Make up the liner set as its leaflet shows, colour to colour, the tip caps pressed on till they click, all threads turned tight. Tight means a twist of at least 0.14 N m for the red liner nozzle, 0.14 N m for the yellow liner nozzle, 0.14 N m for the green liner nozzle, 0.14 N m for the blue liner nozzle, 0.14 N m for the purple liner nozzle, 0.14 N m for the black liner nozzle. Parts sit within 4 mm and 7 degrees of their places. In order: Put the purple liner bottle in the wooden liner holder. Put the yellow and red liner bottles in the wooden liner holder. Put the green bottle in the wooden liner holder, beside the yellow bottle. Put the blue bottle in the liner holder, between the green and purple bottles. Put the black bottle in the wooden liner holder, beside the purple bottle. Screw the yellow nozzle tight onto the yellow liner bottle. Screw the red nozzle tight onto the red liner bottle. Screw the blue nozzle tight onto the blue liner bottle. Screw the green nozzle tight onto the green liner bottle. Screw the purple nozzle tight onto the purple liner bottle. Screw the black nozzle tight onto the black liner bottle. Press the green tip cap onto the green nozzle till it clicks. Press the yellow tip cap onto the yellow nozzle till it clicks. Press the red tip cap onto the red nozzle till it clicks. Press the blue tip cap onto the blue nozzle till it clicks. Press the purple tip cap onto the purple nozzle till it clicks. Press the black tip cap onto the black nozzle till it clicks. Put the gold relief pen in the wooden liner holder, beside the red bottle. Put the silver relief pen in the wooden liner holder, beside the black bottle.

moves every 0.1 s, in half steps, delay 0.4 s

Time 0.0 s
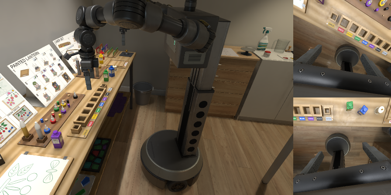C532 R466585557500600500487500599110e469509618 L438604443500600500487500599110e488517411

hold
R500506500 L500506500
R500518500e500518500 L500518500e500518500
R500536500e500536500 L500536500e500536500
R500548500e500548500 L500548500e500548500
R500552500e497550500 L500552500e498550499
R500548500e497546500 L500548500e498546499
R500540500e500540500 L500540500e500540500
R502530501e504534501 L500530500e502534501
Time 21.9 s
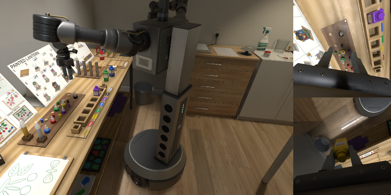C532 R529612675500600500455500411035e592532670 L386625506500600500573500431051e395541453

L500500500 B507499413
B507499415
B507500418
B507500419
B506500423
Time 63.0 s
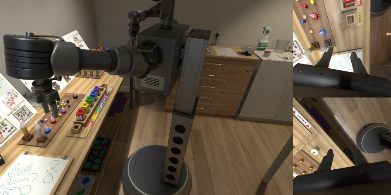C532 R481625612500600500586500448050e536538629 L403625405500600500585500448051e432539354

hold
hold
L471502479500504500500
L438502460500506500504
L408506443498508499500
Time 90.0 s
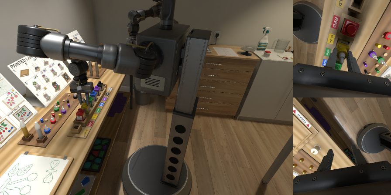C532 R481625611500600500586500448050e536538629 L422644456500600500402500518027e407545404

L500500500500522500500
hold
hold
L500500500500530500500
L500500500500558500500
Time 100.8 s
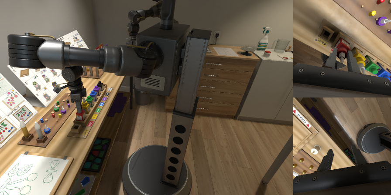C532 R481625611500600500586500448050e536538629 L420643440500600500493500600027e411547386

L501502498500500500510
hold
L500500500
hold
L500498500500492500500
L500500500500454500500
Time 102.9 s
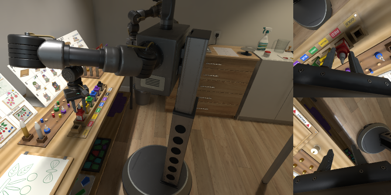C532 R481625611500600500586500448050e536538629 L420643440500600500430500429037e411548386

L500500500500388500500
L500500500500388500500e500496503
L500500500500388500500
L500498500500388500500
L500498500500388500500
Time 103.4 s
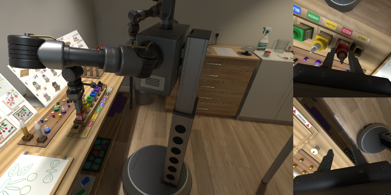C532 R481625611500600500586500448050e536538629 L420643440500600500526500403037e411548386

L501500498500390500500e500498497
L500502500500390500500
L500500500500388500500
L500500500500388500500e500498497
L500500500500388500500
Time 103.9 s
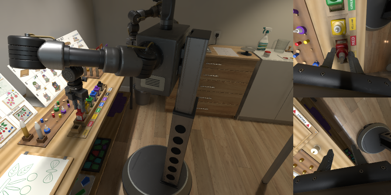C532 R481625611500600500586500448050e536538629 L420643440500600500596500473037e411548386

L500500500500390500500
L500500500500394500500e500498497
L500500500502434501500
hold
hold
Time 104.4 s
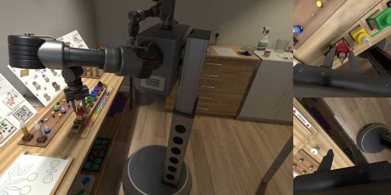C532 R481625611500600500586500448050e536538629 L420643440500600499572501569037e411548386

L503500500501500498478
hold
L500500500
hold
L500500500499508502500
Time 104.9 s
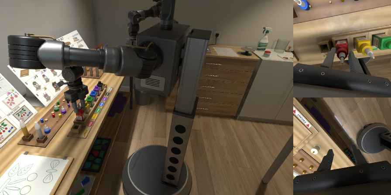C532 R481625611500600500586500448050e536538629 L420643440500600500549500587034e411548386

L500500500499546502500
L500500500500588500500
L500500500500608500500e500496503
L500500500500612500500
L500500500500612500500
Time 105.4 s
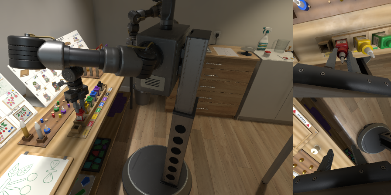C532 R481625611500600500586500448050e536538629 L420643440500600500561500580027e411548386

L500500500500612500500
L500500500500614500500e500496503
L502500501500612500500
L502500501500612500500
L502500501500614500500
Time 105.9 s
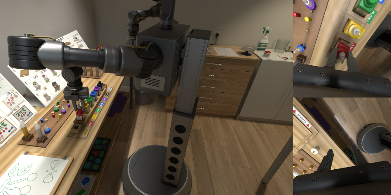C532 R481625611500600500586500448050e536538629 L420644439500600500600500491027e411548386

L500500500500610500500e500496500
L500500500500612500500
L500500500500610500500
L502500501500612500500e500498500
L501500498500610500500
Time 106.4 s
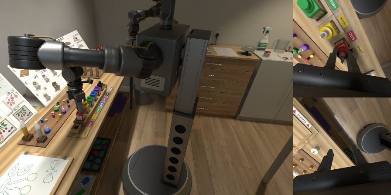C532 R481625611500600500586500448050e536538629 L420644440500600500551500414027e411548386

L501500498500612500500
L500500500501612498500e502498501
L500500500498612499500
L503500500500610500500
L503500500500612500500
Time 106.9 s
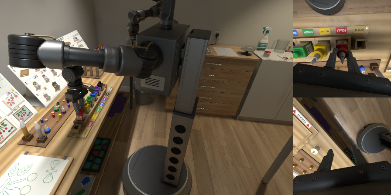C532 R481625612500600500586500448050e536538629 L420644440499600500444500417027e411548386

L501500498498610499500e500498500
L500500500498610499500
L501500498498612499500
L500500500500612500500e500496500
L501500498501612498500
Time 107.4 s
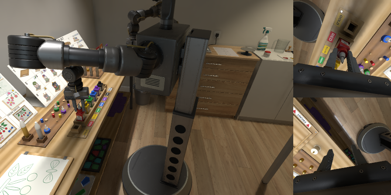C532 R481625611500600500586500448050e536538629 L420644440499600500400499505027e411548386

L500500500498612499500
L500500500498610499500
L500500500498606499510e499496504
L501500498500568500500
L501500498500524500500
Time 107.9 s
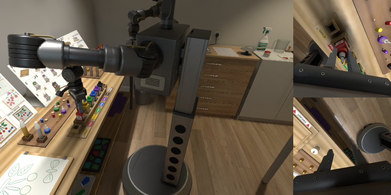C532 R481625611500600500586500448050e536538629 L420644440500600500453500589027e411548386

hold
L500500500500492500500
L500500500500458500500
L500498500500420500500
L500498500500400500500e500498503
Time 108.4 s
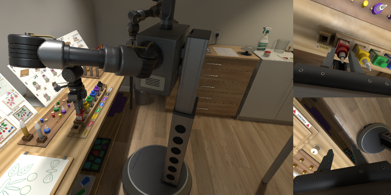C532 R481625611500600500586500448050e536538629 L420644439500600500502500600037e411547386

L500500500500398500500
L500500500500398500500
L500500500500396500500e500500500
L500500500500398500500
L500500500500400500500
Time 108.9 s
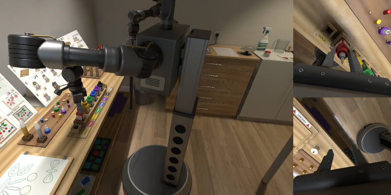C532 R481625611500600500586500448050e536538629 L420644440500600500447500585037e411548386

L500500500500398500500e500498500
L500500500500404500500
L500500500500440500500
hold
hold
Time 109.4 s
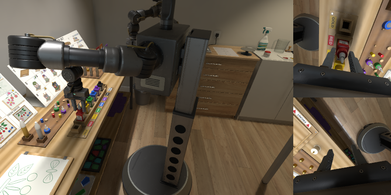C532 R481625611500600500586500448050e536538629 L420644440500600500400500497037e411548386

L502500501500500500478
hold
hold
hold
L500500500500506500500
